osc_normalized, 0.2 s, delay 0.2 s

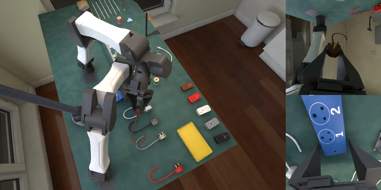R 222 68 16, -2 2 -100, -30 95 2, 75. L 279 -111 215, -44 -73 -52, 77 -61 20, 31. Camera 251 -291 754, 10 40 -91, 96 -27 -1

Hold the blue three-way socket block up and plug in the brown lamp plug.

[0.000, 0.000, 0.000, -0.002, 0.005, -0.002, -0.18, 0.000, 0.000, 0.000, 0.000, 0.000, 0.000, 0.30]
